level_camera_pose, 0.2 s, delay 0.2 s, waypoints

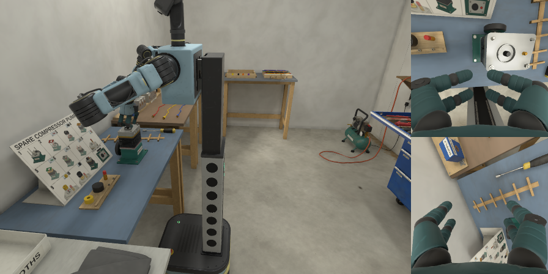R -428 343 1498, -34 93 14, 83 37 -42, 93, tips 18 -55 131, 19 55 131, -19 55 131, -19 -55 131. L -377 451 1107, -10 98 14, 12 -13 98, 20, tips 19 18 109, 19 -18 109, -19 -18 109, -19 18 109. Base. Camera 667, 0 42 91, 100 0 0
R393586625466593514583537458093t500500500i500500500m500500500r500500500 L406613527490598514512487598020t500500500i500500500m500500500r500500500 B500500500

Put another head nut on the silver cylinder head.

R393586625466593514583537458094 L403616511496600505510495599019i500499500
